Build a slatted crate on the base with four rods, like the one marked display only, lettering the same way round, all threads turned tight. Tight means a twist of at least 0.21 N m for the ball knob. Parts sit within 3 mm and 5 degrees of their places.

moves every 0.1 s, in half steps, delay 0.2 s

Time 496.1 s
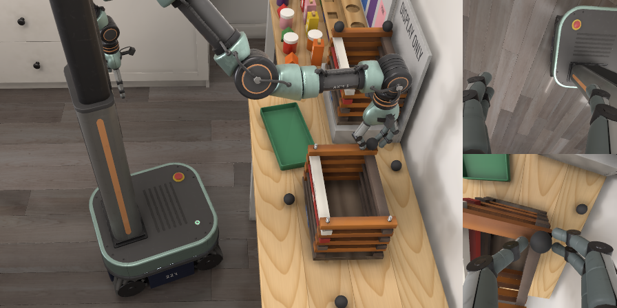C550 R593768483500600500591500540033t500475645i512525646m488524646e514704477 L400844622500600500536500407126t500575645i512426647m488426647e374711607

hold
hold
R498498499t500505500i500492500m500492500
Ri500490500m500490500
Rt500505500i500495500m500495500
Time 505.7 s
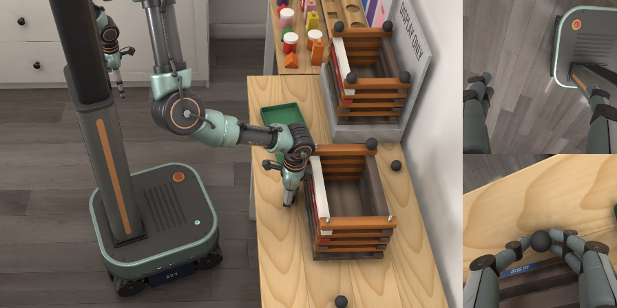C550 R542808466500600500526500596024t500479645i512520646m488520647e473711456 L399844622500600500536500407126t500575645i512426647m488426647e374711607

Rt500528486i500477491m500477490
hold
R500496500500498500500t500526487i500478491m500478491
R500482500500486500500
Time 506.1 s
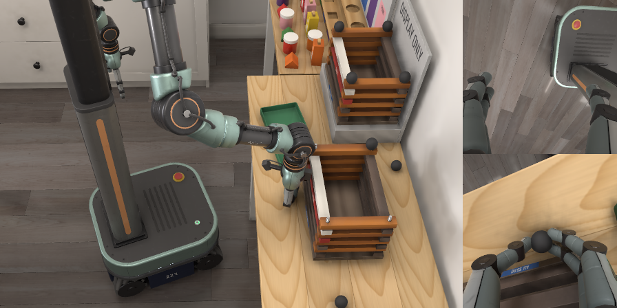C550 R542808466500600500526500596018t500483644i512518646m488517646e473711456 L399844622500600500536500407126t500575645i512426647m488426647e374711607

R500462500500472500500
R500436500500452500500
R500416500500436500500
R503400504499422502500
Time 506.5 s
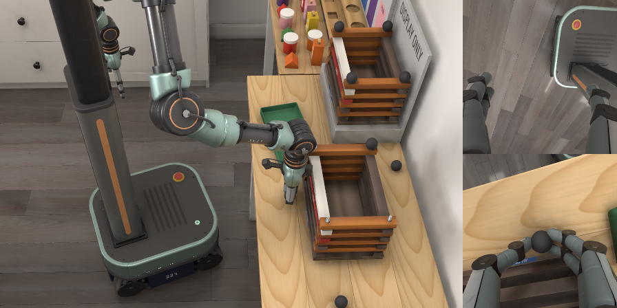C550 R542803466500600500513500599018t500483644i512518646m488517646e473709453 L399844622500600500536500407126t500575645i512426647m488426647e374711607

R506396510499414502500
R512402520502410501500
R517414527502412501500
R524420533500410500500
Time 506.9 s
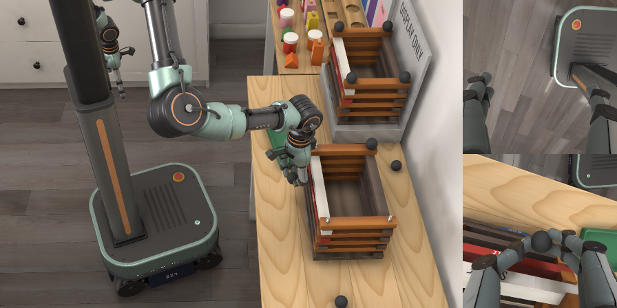C550 R543782467500600499458501591018t500483644i512518646m488517646e474697441 L399844622500600500536500407126t500575645i512426647m488426647e374711607

R528422537500410500500
R527424539499412502500
R527428539500414500500
R531442541500418500500
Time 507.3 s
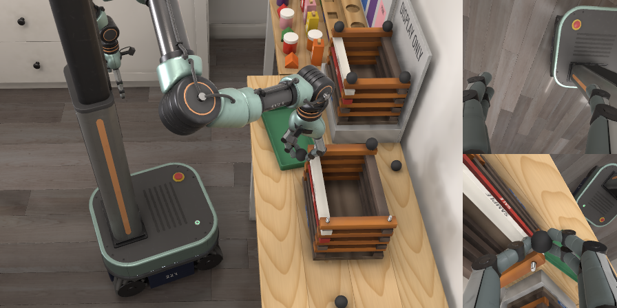C550 R549764475500600499409500540018t500483644i512518646m488517646e483686436 L399844622500600500536500407126t500575645i512426647m488426647e374711607

R533462544500428500500
R529492540500454500500
R522512532500478500500
R512518520500492500500
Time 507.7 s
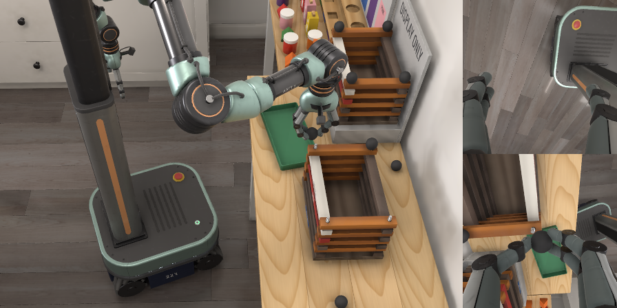C550 R555756482500600500400500496018t500483644i512518646m488517646e486692440 L399844622500600500536500407126t500575645i512426647m488426647e374711607

R506512510500498500500i500477490
hold
hold
hold
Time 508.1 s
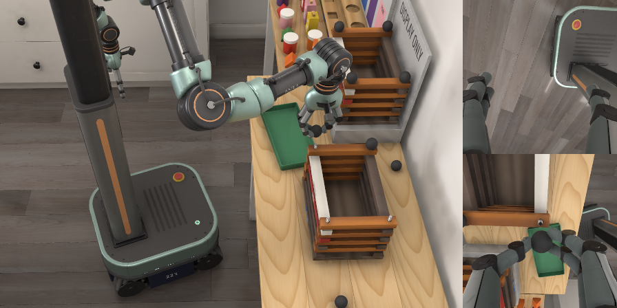C550 R557759486500600500401500490018t500483644i512518646m488517646e487702449 L400844622500600500536500407126t500575645i512426647m488426647e374711607

hold
R499508493500484500500
R502516483500468500500
R500522482500468500500
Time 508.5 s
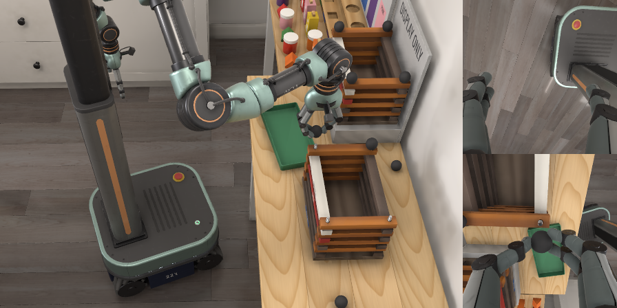C550 R557760485500600500401500486018t500483644i512518646m488517646e487702449 L399844622500600500536500407126t500575645i512426647m488426647e374711607

R499520488500480500500
R500518496500490500500
R500516500
R499516502
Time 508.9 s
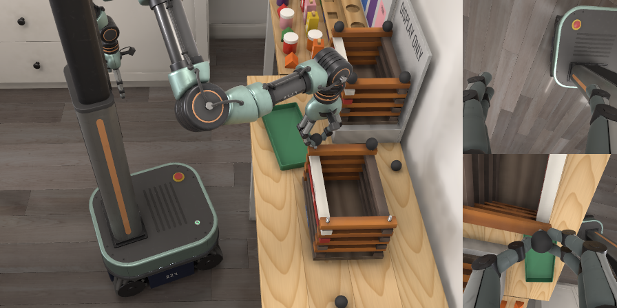C550 R558764482500600500405500470018t500483644i512518646m488517646e486702448 L399844622500600500536500407126t500575645i512426647m488426647e374711607

R499516502
hold
R499502502
hold
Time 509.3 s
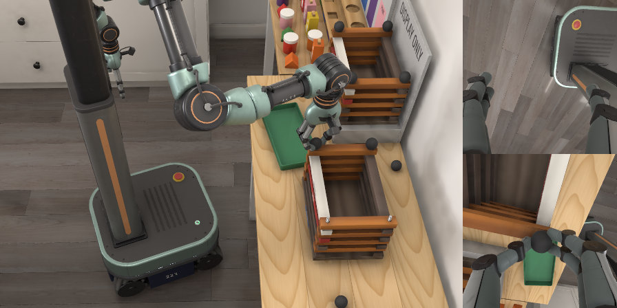C550 R558767482500600500405499470018t500482644i512517645m488517645e485704450 L399844622500600500536500407126t500575645i512426647m488426647e374711607

hold
R499502502501548498500
R500500500501594498500
R500500500501618498500
R500500500500620500500
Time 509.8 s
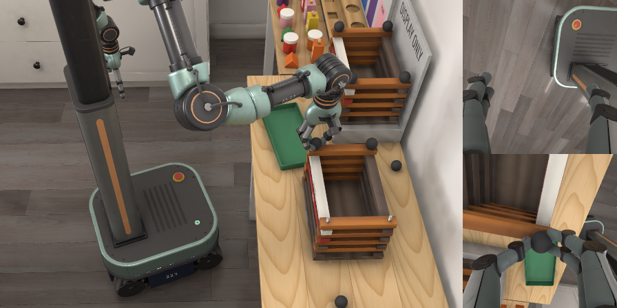C550 R558767482500600500402500480018t500482644i512517645m488517645e485704450 L399844622500600500536500407126t500575645i512426647m488426647e374711607

R500500500498620499500
R498500499498620499500
R498500499499620497500
R498500499501618498500
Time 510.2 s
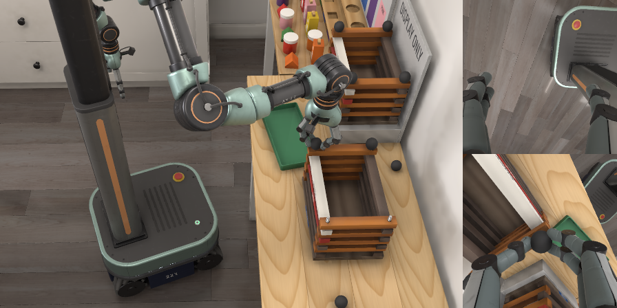C550 R558767482499600500427500568018t500482644i512517645m488517645e485703450 L399844622500600500536500407126t500575645i512426647m488426647e374711607

R498500499500620500500
R497500501498618499500
R497500501497620501500
R497500501498620499500
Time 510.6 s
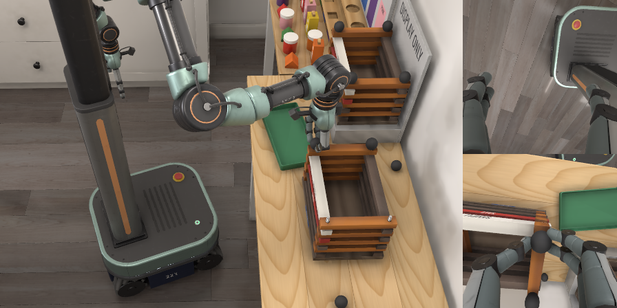C550 R557767481500600501502499600018t500482644i512517645m488517645e485703449 L399844622500600500536500407126t500575645i512426647m488426647e374711607

R497500501500620500500
R497500501500622500500
R499500502499620502500
R499500502499618502500
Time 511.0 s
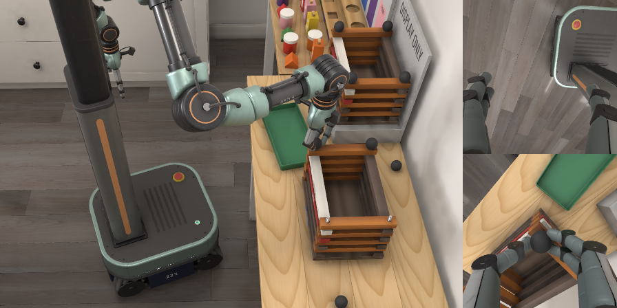C550 R557767482501600500577499564018t500482644i512517645m488517645e485702449 L399844622500600500536500407126t500575645i512426647m488426647e374711607

R499500502499620502500
R498500504500618500500
R498500504500620500500
R499500502500620500500
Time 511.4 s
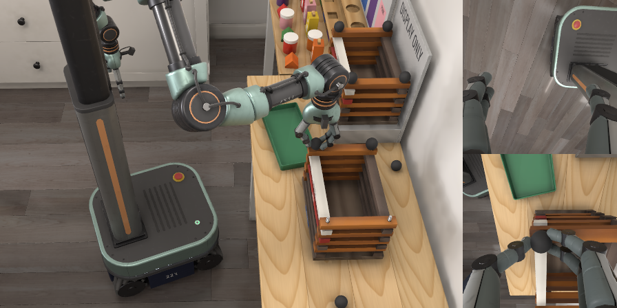C550 R557767482500600500600500496018t500482644i512517645m488517645e485703449 L399844622500600500536500407126t500575645i512426647m488426647e374711607

R499500502499620502500
R501500503499620502500
R501500503502620501500
R501500503503620499500
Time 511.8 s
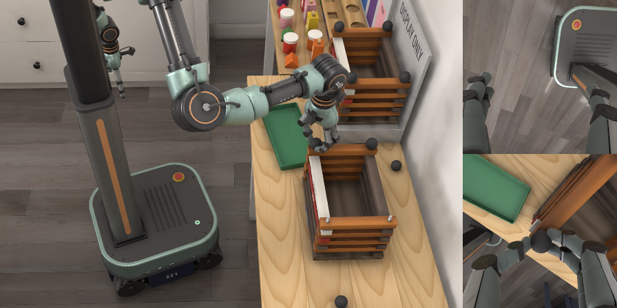C550 R557767482501600500563499422018t500482644i512517645m488517645e485703450 L399844622500600500536500407126t500575645i512426647m488426647e374711607

R501500503500620500500
R501498503500620500500
R502498501500620500500
R500500500501614498500
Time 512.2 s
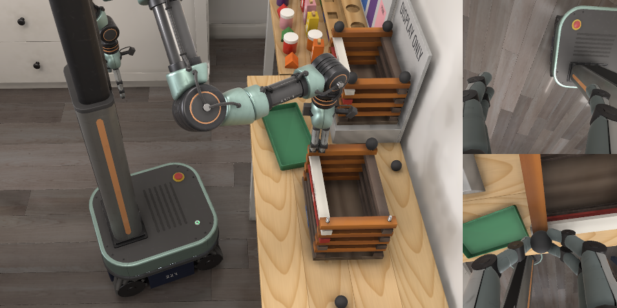C550 R557767482500600499474499403018t500482644i512517645m488517645e485704451 L399844622500600500536500407126t500575645i512426647m488426647e374711607

R499498502501572498500
R499498502502528501500
R499498502502506501500
Rt500526487m500480492
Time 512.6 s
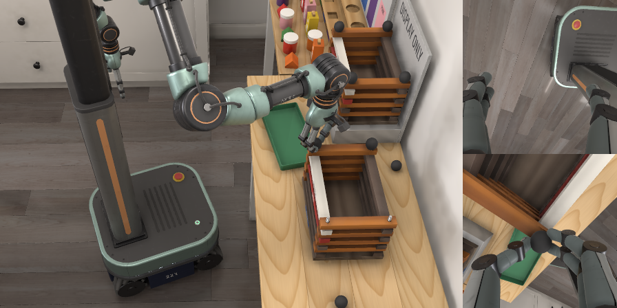C550 R557767482500600499423500437018t500482644i512517645m488517645e485704450 L399844622500600500536500407126t500575645i512426647m488426647e374711607

hold
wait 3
R500500504
hold
hold
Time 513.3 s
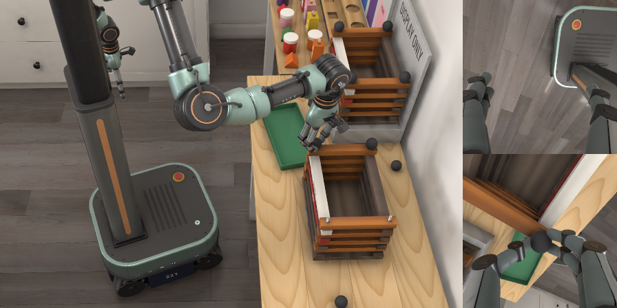C550 R557767482499600500421499439018t500482644i512517645m488517645e485704450 L400844622500600500536500407126t500575645i512426647m488426647e374711607

Rt500520491i500483493m500485494
Rt500507497i500494498m500495498
Rt500499500i500501500m500501500
Rt500498500i500502500m500502500
Rt500497500i500502500m500502500
Rt500497500i500502500m500502500
Rt500498500m500502500
Ri500501500
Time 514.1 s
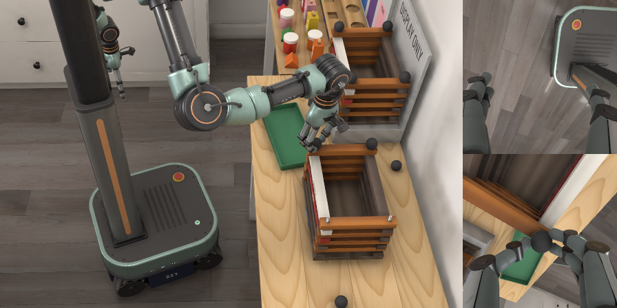C550 R558767482500600500421500439024t500480644i512521646m488520646e485704451 L399844622500600500536500407126t500575645i512426647m488426647e374711607

R499498502500492500500
R497498501500454500500
R498496499500410500500
R498496499500386500500
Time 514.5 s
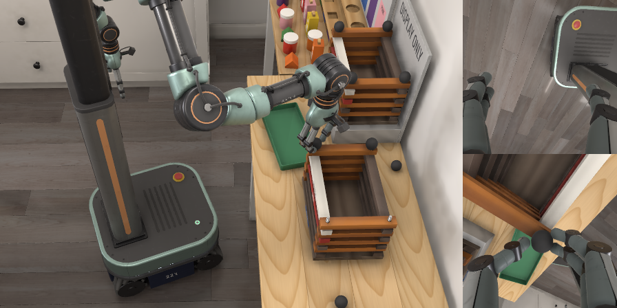C550 R558768483500600500424500435027t500478644i512523646m488521646e485704451 L399844622500600500536500407126t500575645i512426647m488426647e374711607

R497498501500380500500i500499500
R497498501501380498500t500499500i500501500m500502500
R497498501501380498500t500498501
R498498499500380500500
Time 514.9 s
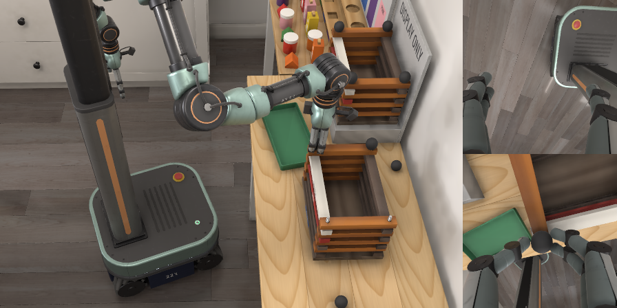C550 R557767483500600500492500400027t500478644i512522646m488522646e485704450 L399844622500600500536500407126t500575645i512426647m488426647e374711607

R497500501500382500500t500498501i500501501m500501501
R497498501500380500500
R498498499500380500500t500499500
R498498499500380500500
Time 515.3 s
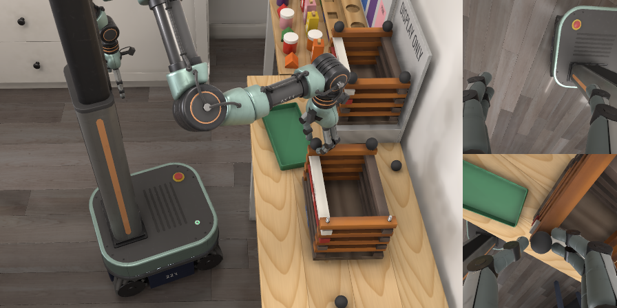C550 R557767482500600500570500428032t500475645i512524646m488524646e485704450 L399844622500600500536500407126t500575645i512426647m488426647e374711607

R498498499500382500500
R498498499500382500500
R500498500500378500500
R500498500500380500500
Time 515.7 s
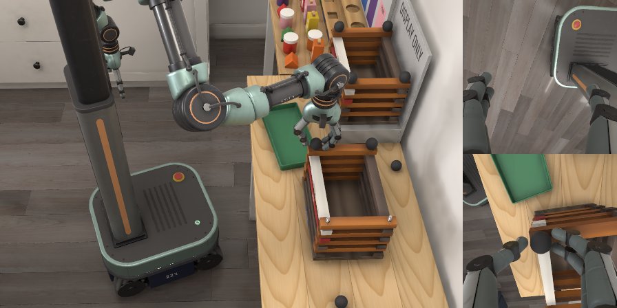C550 R557767482500600500600500505032t500475645i512524647m488524647e485703450 L399844622500600500536500407126t500575645i512426647m488426647e374711607

R500498500500382500500
R500500500500380500500
R500500500500380500500
R500498500500378500500
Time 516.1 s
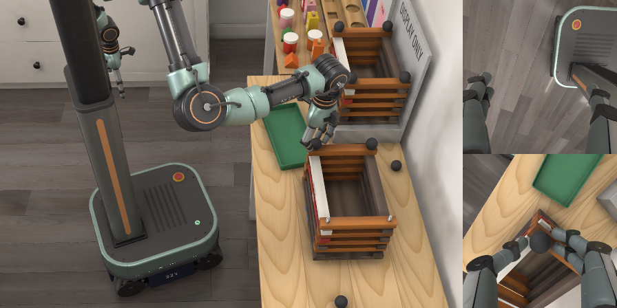C550 R557767482500600500554500584032t500475645i512524647m488524647e485703449 L399844622500600500536500407126t500575645i512426647m488426647e374711607

R500498500500380500500
R502498501500380500500
R501498503500380500500
R501498503500380500500
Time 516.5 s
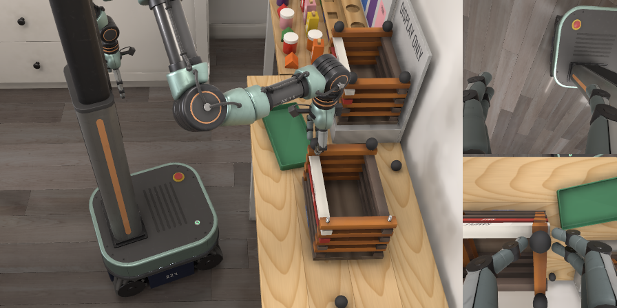C550 R557767482500600500482500598032t500475645i512524647m488524647e485703449 L399844622500600500536500407126t500575645i512426647m488426647e374711607

R499498502500382500500
R499498502500382500500
R499498502500380500500
R501498503500382500500
